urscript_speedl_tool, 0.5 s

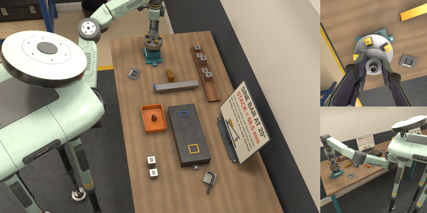R 34 1140 1304, 0 100 0, -12 0 -99, 27. Base. Camera 1329, 5 81 59, 100 -6 0

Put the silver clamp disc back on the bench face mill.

speedl(in_tool([0.003, 0.002, 0.004, 0.00, -0.01, 0.00]), a=5)
rq_move(215)
set_base([0.000, 0.000, 0.000])
